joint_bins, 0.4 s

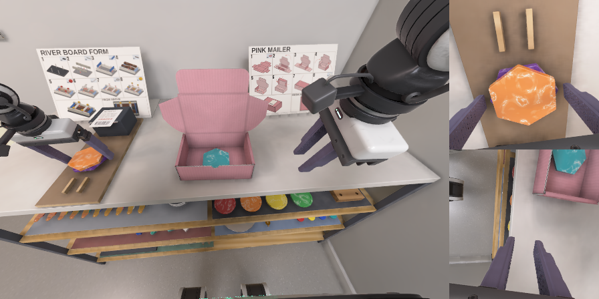R joints 121 54 -91 133 -77 92 -12, 364 -191 162, 28 0 -96, 96 0 28, 32. L joints 115 72 -118 96 -90 72 -151, 504 442 38, 24 2 -97, -10 100 0, 125. Torso joints 310. Base. Camera 151 -4 420, 70 -3 -72, -4 -100 0

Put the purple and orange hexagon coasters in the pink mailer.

128 128 128 128 128 128 128 63 128 128 128 128 128 128 128 170 128 128 128 128
